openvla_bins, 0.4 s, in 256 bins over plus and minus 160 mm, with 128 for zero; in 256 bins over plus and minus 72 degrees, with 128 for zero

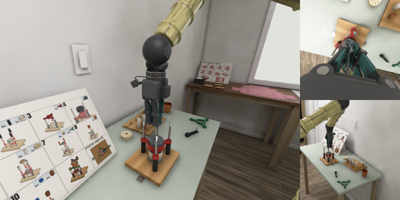R 13 70 488, -3 94 35, 55 -27 79, 10. Base. Camera 423, 3 -94 -35

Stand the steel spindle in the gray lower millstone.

128 135 130 128 128 128 14 128 128 128
